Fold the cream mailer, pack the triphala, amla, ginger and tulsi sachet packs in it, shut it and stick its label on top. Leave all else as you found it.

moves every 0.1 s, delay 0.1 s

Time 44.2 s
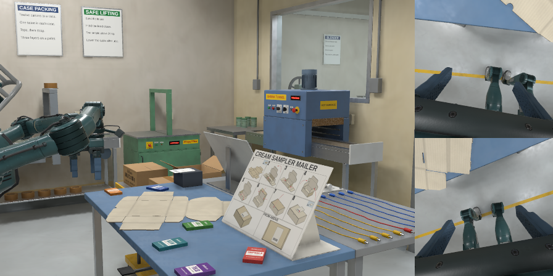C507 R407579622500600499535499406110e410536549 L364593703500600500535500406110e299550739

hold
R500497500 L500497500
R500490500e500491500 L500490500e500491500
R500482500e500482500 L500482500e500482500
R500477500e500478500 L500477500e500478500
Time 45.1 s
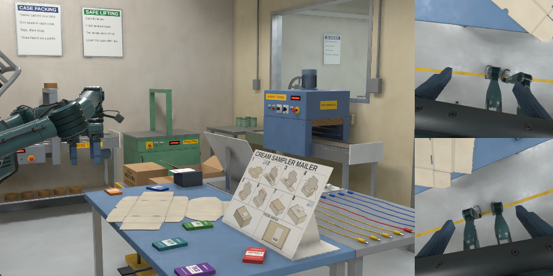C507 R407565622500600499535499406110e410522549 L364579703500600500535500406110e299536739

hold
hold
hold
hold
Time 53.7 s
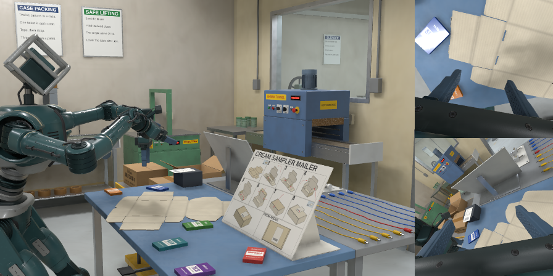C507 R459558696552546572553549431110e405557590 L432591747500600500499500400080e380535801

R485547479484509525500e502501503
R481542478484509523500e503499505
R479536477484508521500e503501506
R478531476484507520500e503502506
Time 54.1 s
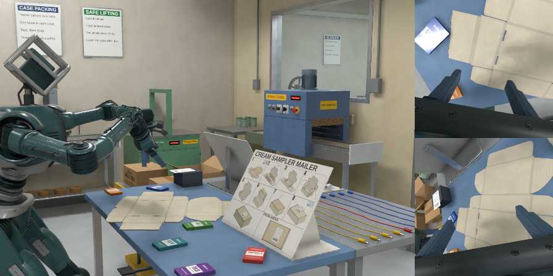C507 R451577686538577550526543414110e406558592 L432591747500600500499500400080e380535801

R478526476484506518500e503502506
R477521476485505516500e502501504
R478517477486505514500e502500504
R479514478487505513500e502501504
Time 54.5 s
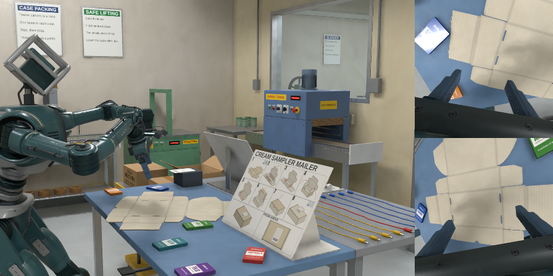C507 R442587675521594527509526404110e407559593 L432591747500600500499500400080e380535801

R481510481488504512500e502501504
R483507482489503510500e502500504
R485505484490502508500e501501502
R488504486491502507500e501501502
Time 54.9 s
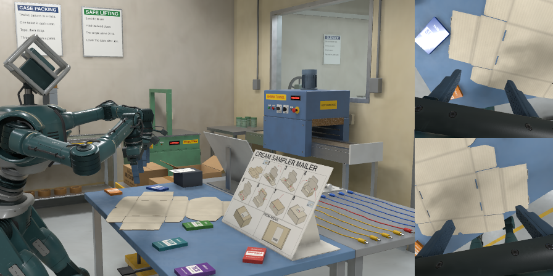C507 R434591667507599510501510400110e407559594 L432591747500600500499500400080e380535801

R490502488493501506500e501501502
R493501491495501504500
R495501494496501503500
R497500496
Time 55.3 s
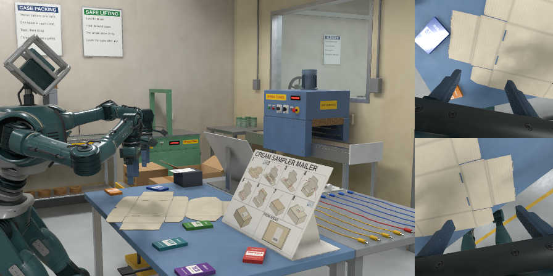C507 R431591663501600501499501400110e408559595 L432591747500600500499500400080e380535801

R499500499499500501500
hold
hold
R518514502501500500492e501494500 L518513499499501500500
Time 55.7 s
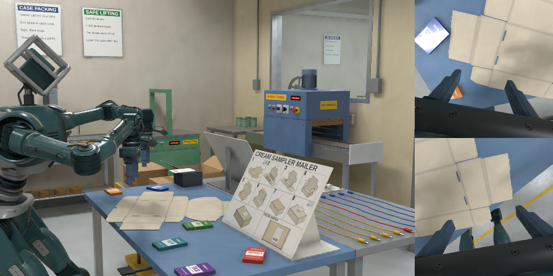C507 R431591662500600500499500400110e408559595 L432591747500600500499500400080e380535801

R536528505503500500484e503490503 L537527497497501500500
R546535505503500500500e505499510 L546535497497500500500
R548535506503500499485e507509518 L548535497497500499500
R547536506504500499500e507513521 L549535497497500499500
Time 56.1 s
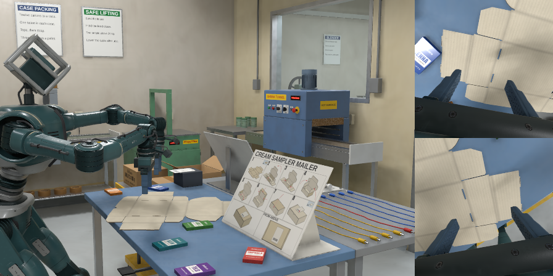C507 R449605665499600504499504400085e410559600 L450605747499600496498496400080e389542792

R546537506504501499495e507512524 L549535497497500499500
R539538505503501499500 L541536498497501499500
R529537504502500499500 L530535498
R516533502 L516532499499500499500
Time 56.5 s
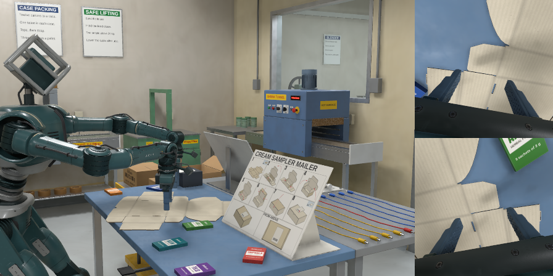C507 R465621668499600508498508400080e412564611 L467620746499600492498492400080e399552777

R506528500 L506528499
R500520500 L501520500
R500513500 L500513500
hold
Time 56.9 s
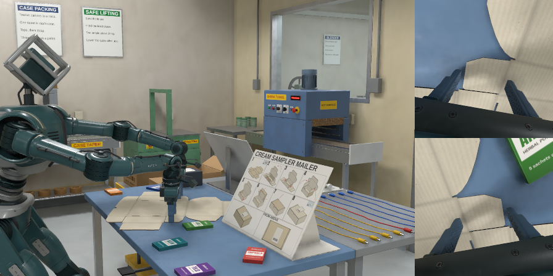C507 R467630668500600509498509400080e412568613 L469629746500600491498491400079e399557774

L500503500
hold
hold
R500502503 L500501498
R501500505 L500500495
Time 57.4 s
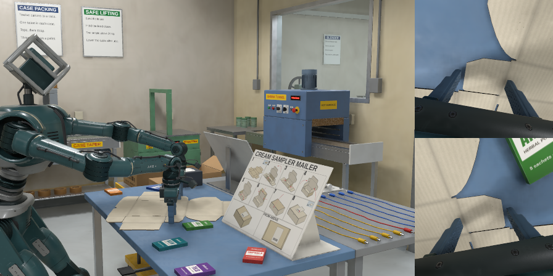C507 R467630668500600508498508400081e412568613 L469629746500600492498492400080e400557774

R501500507 L500500493
R500500507 L500500493
R500500505
hold
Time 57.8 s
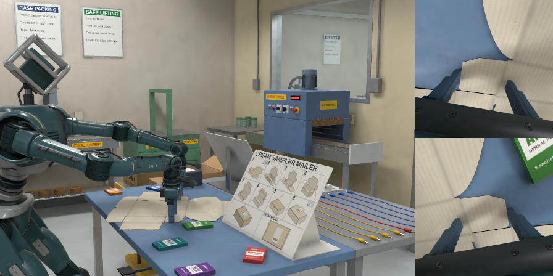C507 R467630669500600507498507400081e412568615 L469629744500600492498492400080e400557773

hold
R499497504503499500500 L499497496498500500500
R499494504505499500500 L499494496496500500500
R500490504507500499500 L500490496493500500500
R500487505510500499500 L500487495490500501500
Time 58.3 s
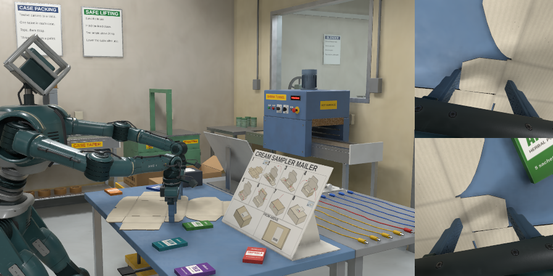C507 R467629669500599511498511401081e412568612 L469628744500599489498489401080e399557775

R500483506513500499500 L500483494488501501500
R500481507514500500500 L499481493486501501500
R500480509515499500500 L499481491485500500500e496496511
R499482510515499499500 L499482491485500501500
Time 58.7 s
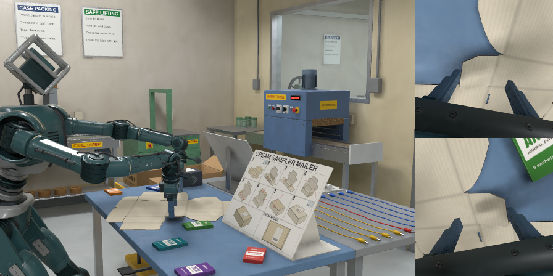C507 R467621670501596528498528404081e410569606 L469620743500596472498472404080e397556779

R499485510514499499500 L499485490486501501500
R499489510511500500500e497501493 L499489491489501501500
hold
R499501504 L500502496498500500500
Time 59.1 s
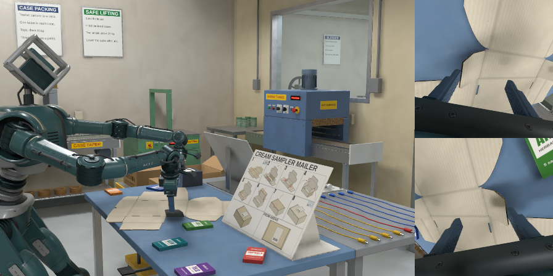C507 R467615673501591542498542409081e408569602 L469614741499591457498457410080e396556781

R499508501497499500500 L500507499503500500500
R499512498494499501500 L500512502506500500500
R499512496497500501500 L500513505
R499512493 L500512507
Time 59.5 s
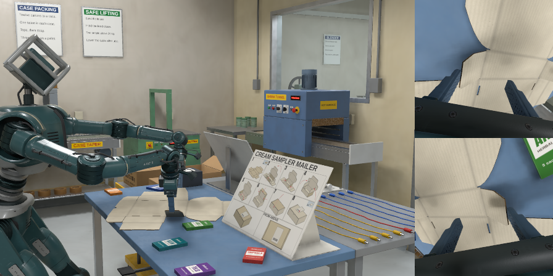C507 R467617671501593537498537407081e409569603 L469617743500593464498464407080e397556780

R499513492 L500512508
R500511492 L500511508
R500507495 L500507505
hold
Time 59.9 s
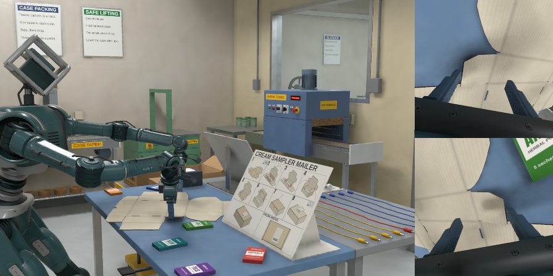C507 R467623668501593537498537407080e407571602 L469622746500593463498463407080e396559780

hold
hold
R500504499502500500500 L500505501498500500500
R500508499504500500500 L500508501497500500500
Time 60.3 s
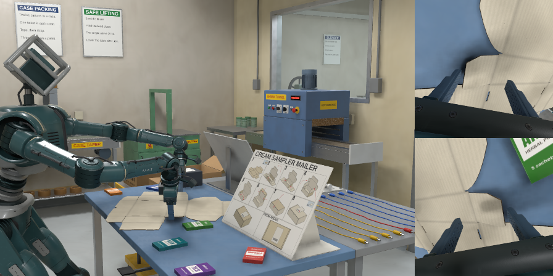C507 R467623668501592539498539408080e407571601 L469623746500592461498461408080e396559780

R500507503503500500500 L500507496497500500500
R500503509503500500500 L500502491497500500500
R500498512505500499500 L500498488495500500500
R501494512506500499495 L500494488494500500495
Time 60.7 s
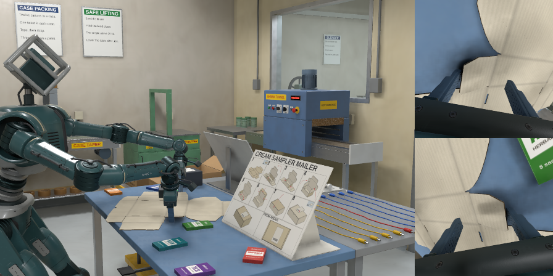C507 R467625671501590544498544410081e406574602 L469624743500590456498456410080e396561779

R501489513 L499489487
R500486516 L498485485
R500484517 L499484484
R500484519 L499484482
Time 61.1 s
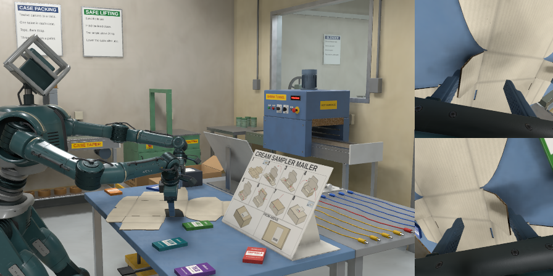C507 R467619677501588547498547412075e408572604 L468618738500589454498454411075e396559780

R501486522 L499486478e505491495
R501491523500500500485 L499491476499500501485
R501500523 L499500477
R501508520500500500475 L499508480500500500481
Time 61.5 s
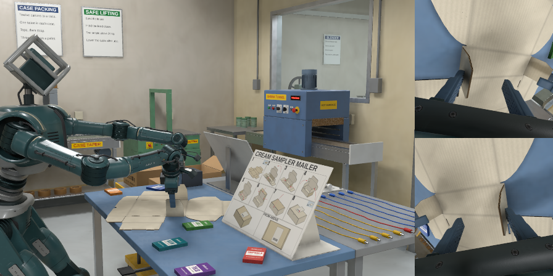C507 R467615686501588547498547412066e411571611 L468615728499588453498453412060e398557777

R501513517 L499514483
R501516514e501503512 L499516486
R500517511 L499517490
R500516507 L500516493
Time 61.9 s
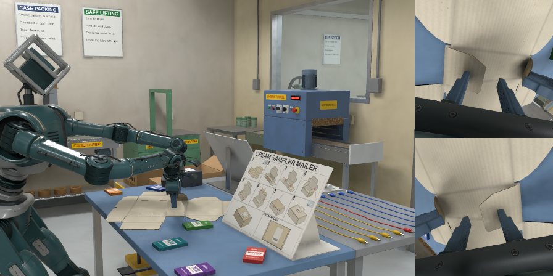C507 R467622693501588547498547412050e411572617 L468621721499588453498453412049e399561773

R500513504 L500513495
R501510502 L500509497
L500505499
R500502500 L500502500
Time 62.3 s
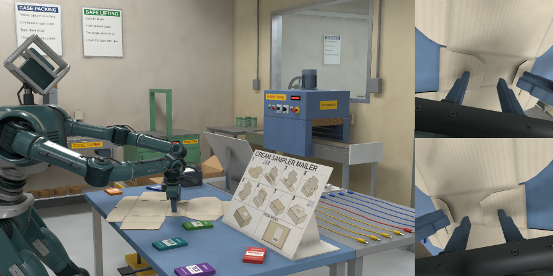C507 R467625694501588547498547412050e411574619 L468624720500589454498454411049e399562771

R500496498 L500495502
R500488494501500500510 L500487506499500500510
R500480489501500500500 L501480511
R500478486500500500524 L501479514500500500522
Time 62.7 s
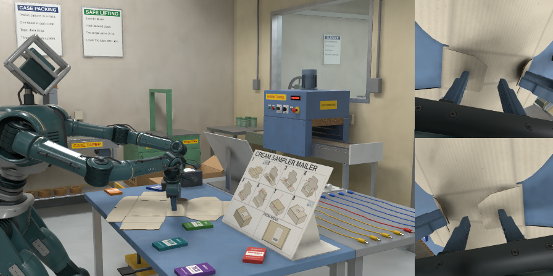C507 R467620691501588547498547412060e411572615 L468620723500588453498453412059e399560774

R500483486 L501483515
R499488486 L501488514
R499493492 L500494508
R500498497
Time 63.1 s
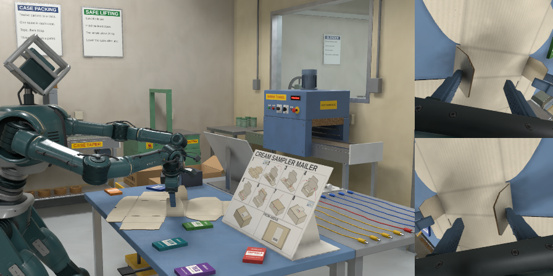C507 R467615686501588547498547412075e411570611 L468614728500588453498453412075e398558777

hold
hold
R499490488493500501492 L500490513507500500492e501485503
R498480474486500501489 L500480529514500500489
R492478461484500500500e501476482 L494478542516500499500
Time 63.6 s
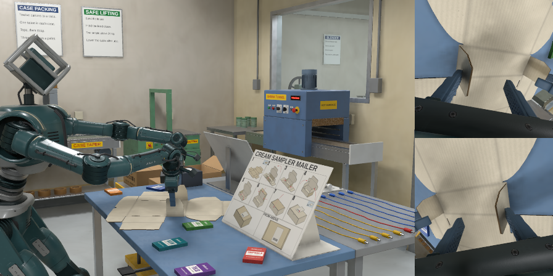C507 R467612682501591541498541409065e412566609 L468611732500591460498460409068e398552779

R483484454484500501508 L487485549516500499509
R475493452487500501500 L479493552513500500500
R469503452491499501510 L472502551509500500510
R463510455493499501500 L467509547506500500500e469497539
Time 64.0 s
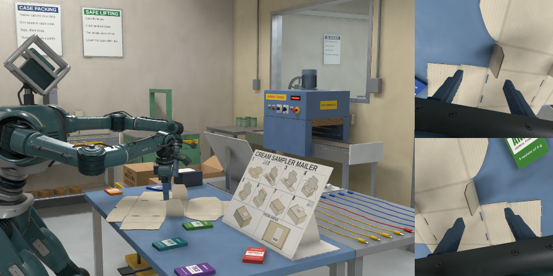C507 R459606662501598520498520402077e407561594 L461606753500598480498480402077e389547793

R459513462494500501500 L462513540505500500500e467497536
R454519475495500501500 L456519528505500500500
R450526488496500501500 L452525515505500501500
R455531496496500501500 L456529507503500501500
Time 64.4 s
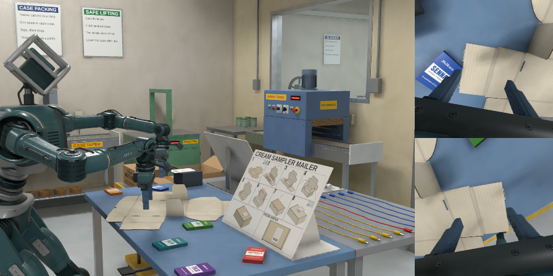C507 R441613648501599512499512401079e396564579 L442613768501599488498488401079e373548807

R465531499 L466530503502500500500
R481530500499500500500e492508495 L481530502
R494527500 L493526500
R499519500 L499519500
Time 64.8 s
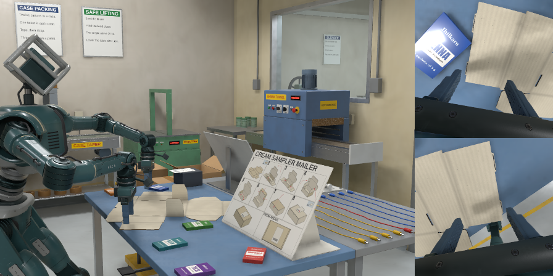C507 R428626647501600509499509400079e392568576 L430626769501600491499491400079e367552810

R499512500 L500512500
R500506500 L500506500
hold
R500504500500500501500
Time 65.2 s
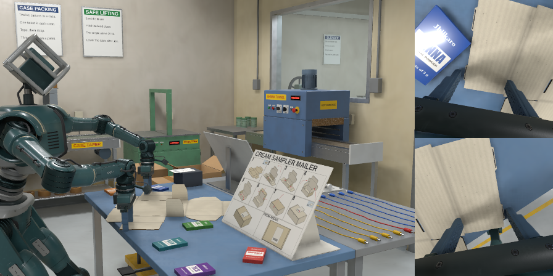C507 R428630647501600508499508400079e392569577 L430629769501600492498492400079e368553810

hold
hold
R500502502 L500502498
R500500503 L500500496
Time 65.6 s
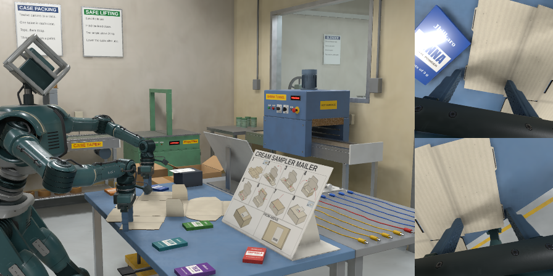C507 R428630647501600508499508400079e392569577 L430629769501600492499492400079e368553810

R500500506 L500500494
R501500507 L500500493
hold
hold
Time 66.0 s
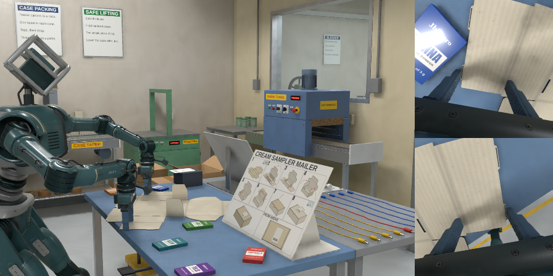C507 R428630648500600507498507400080e393569578 L430629768500600492499492400080e369553810

R500496503503500500500 L500496496498500500500
R500492503 L500492496497500500500e499495501
R500489504504499500500 L500488496496501500500e498492502
R501488504 L500488496e499495501
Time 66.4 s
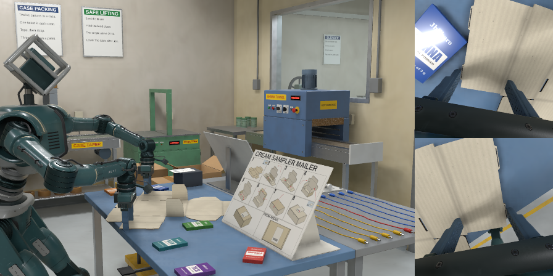C507 R428628648500600509498509400080e392568577 L430627768500600491499491400080e368551810

R500494503503500499500 L500495497
R500503501502500499500 L500503499498500500500
R500509499500499500500 L500509501499500500500
R500510498 L500510502500500500500
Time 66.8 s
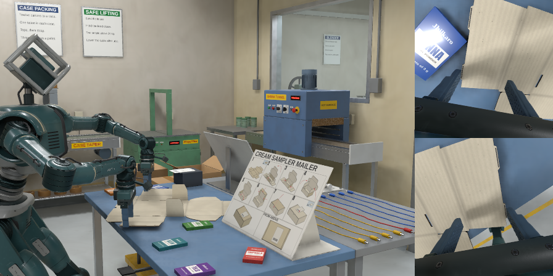C507 R428627648501599511498511401079e392568577 L430626768500599489498489401079e368551810

R500507498499500500500 L500507502501500500500
R500503499 L500503500
R500501502 L500501498
R500500504501500500500 L500500497
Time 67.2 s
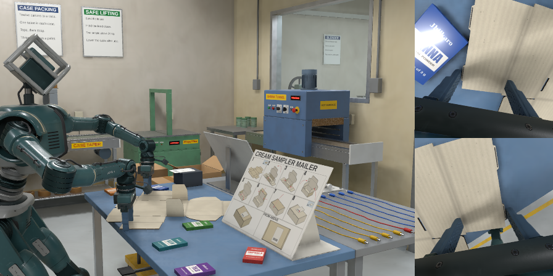C507 R428630648501600510499510401079e392569577 L430629768500599490498490401079e368552810

R500498504503500500500 L500497497498500500500
R501494504505500500500 L500493497495500500500
R500487504509500500500 L500487497491500500500
R500480504514500499500 L500481496487500501500
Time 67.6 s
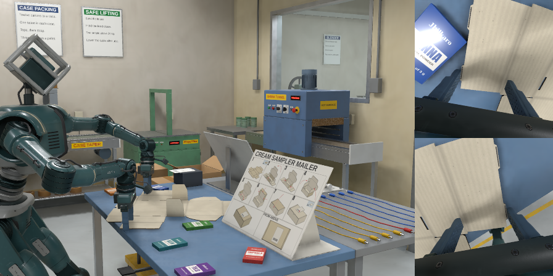C507 R428628648500599514498514401080e390568575 L430627768500599486499486401080e366552811

R500473505517499499500 L500474494483501501500
R500468507518499499500 L500469493482501501500
R500466511517500499500 L500466490483500501500
R500465515515500500500 L500464485485500501500
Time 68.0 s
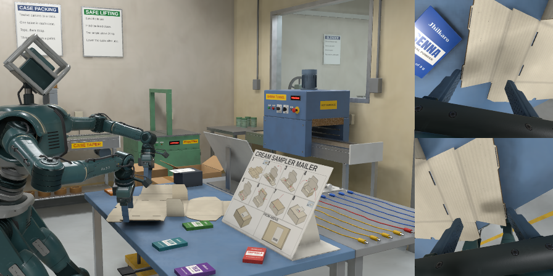C507 R428616650501593537499537407079e384565568 L430615766500593463499463407080e361551814

R500467519511500500500 L499466480489500500500
R501470523508500499500e509494505 L499471477493500500500e501492500
R501474527 L499475474496500500500
R501479527 L499479473
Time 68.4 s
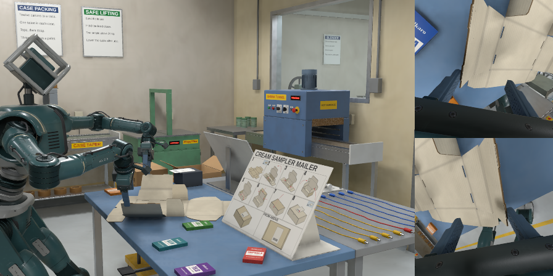C507 R428602658501587549499549413079e387563570 L430601758500587451499451413079e362548814

R501486522 L499486478
R501493513 L499492486
R500501498499500500500 L500501502501500500500
R499509483496500500500 L501509518504501500500
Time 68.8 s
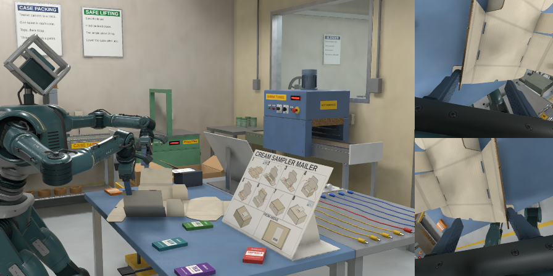C507 R428597666501587549499549413079e391562574 L430596750500587451499451413079e364547813

R499518472493500501500 L501518528507500500500
R499524468490500501500 L501525532510500500500
R499527468488500500500 L502528531512500499500
R499526472487500500500 L502526528512500499500
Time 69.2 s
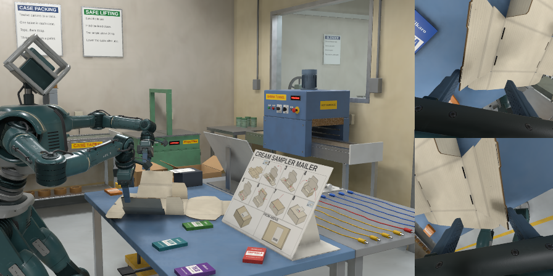C507 R428605654501592538498538408079e387562570 L430605762499592462499462408079e362548813

R499516484492500501500 L500516517508500500500
R500505495
hold
hold
